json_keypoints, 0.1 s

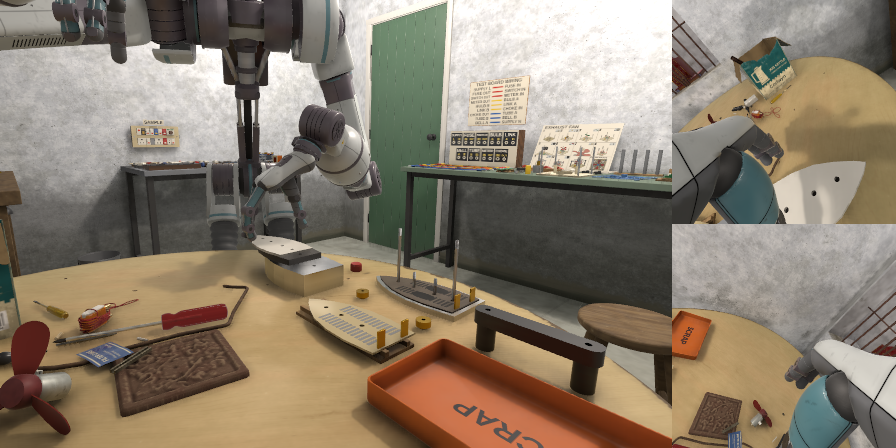R 613 -212 423, 0 0 -100, 100 0 0, 119, tips 21 -14 152, 30 130 154, 6 130 155. L 370 34 103, 0 0 -100, -44 90 0, 119, tips 22 13 152, 30 -129 154, 5 -130 155. Base. Camera 1236 -54 291, -95 25 -21, 25 97 0
{"right": {"points": [612.8, -211.4, 542.6, 543.4, -211.7, 422.6, 682.4, -211.6, 422.6], "thumb": [21.3, -13.6, 151.9], "index": [30.0, 129.6, 153.6], "middle": [5.7, 130.3, 154.5]}, "left": {"points": [370.0, 34.1, 223.2, 339.2, 96.9, 103.5, 399.9, -28.1, 103.0], "thumb": [21.6, 13.1, 152.0], "index": [30.4, -129.0, 153.8], "middle": [5.4, -129.6, 154.9]}, "base": [0.0, 0.0, 0.000]}

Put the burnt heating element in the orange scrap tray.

{"right": {"points": [612.8, -211.4, 542.6, 543.4, -211.7, 422.6, 682.4, -211.7, 422.6]}, "left": {"points": [369.9, 34.1, 228.0, 338.8, 97.0, 108.4, 399.5, -28.0, 107.7], "thumb": [21.7, 14.3, 151.7], "index": [30.2, -129.1, 153.9], "middle": [5.5, -130.8, 154.8]}}
